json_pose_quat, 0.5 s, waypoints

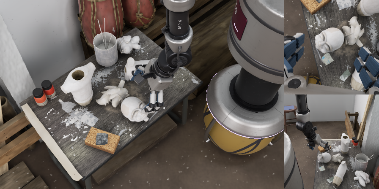R 451 168 151, 40 0 -92, 35 -92 15, 116. Camera 418 779 1105, 3 -54 -84, -100 -5 0
{"arm": {"position": [0.451, 0.168, 0.151], "rotation": [0.038, 0.960, 0.191, 0.199], "gripper": 0.116}}

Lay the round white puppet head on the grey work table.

{"arm": {"position": [0.447, 0.168, 0.165], "rotation": [0.039, 0.961, 0.191, 0.197]}}
